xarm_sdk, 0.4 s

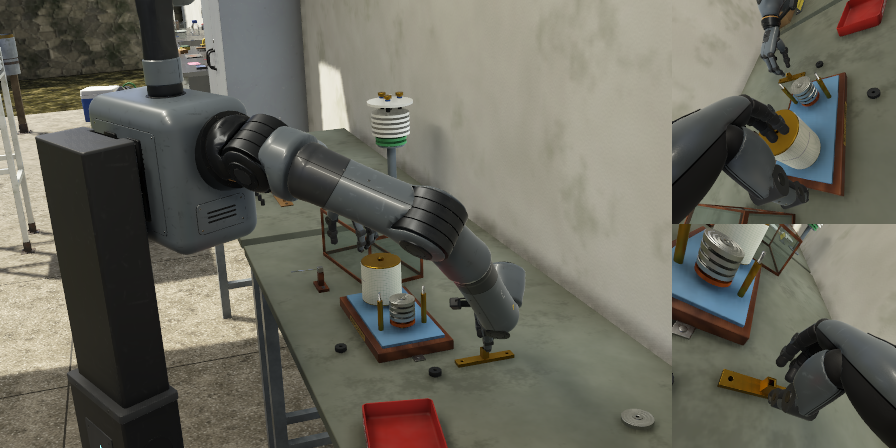R 534 -314 54, 9 9 -99, 71 69 13, 24, tips 16 27 123, 26 74 125, 6 61 123, -13 41 61. L 525 82 171, 0 -1 -100, -18 98 -1, 68, tips 17 -4 124, 27 -89 125, 6 -89 125, -16 -88 121. Base. Camera -629 -1216 837, 61 71 -34, 74 -67 -6
right.set_servo_cartesian([534.3, -314.1, 54.2, 172.7, 0.3, 134.3])
right.set_gripper_position(215)
right.move_thumb(16.4, 27.0, 123.3)
right.move_index(26.0, 74.0, 125.0)
right.move_middle(5.6, 61.5, 123.2)
right.move_ring(-13.3, 40.8, 61.0)
left.set_servo_cartesian([524.9, 82.2, 171.2, -179.3, 0.1, -169.6])
left.set_gripper_position(602)
left.move_thumb(16.9, -4.4, 123.7)
left.move_index(27.4, -88.7, 124.6)
left.move_middle(5.6, -89.0, 124.7)
left.move_ring(-16.3, -88.5, 121.1)
base.move(0.0, 0.0, 0.0)

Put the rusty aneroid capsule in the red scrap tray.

right.set_servo_cartesian([492.9, -318.4, 123.5, 171.1, 0.1, 145.5])
right.set_gripper_position(606)
right.move_thumb(16.5, 5.1, 123.5)
right.move_index(28.2, 92.4, 125.1)
right.move_middle(5.6, 87.8, 124.6)
right.move_ring(-13.3, 39.9, 66.2)
left.set_servo_cartesian([506.9, -23.1, 171.9, -178.8, 0.1, -189.7])
left.move_thumb(16.8, -4.5, 123.7)
left.move_index(27.4, -89.3, 124.6)
left.move_middle(5.6, -89.1, 124.7)
left.move_ring(-16.1, -88.7, 121.1)
base.move(-0.1, 0.0, 0.0)
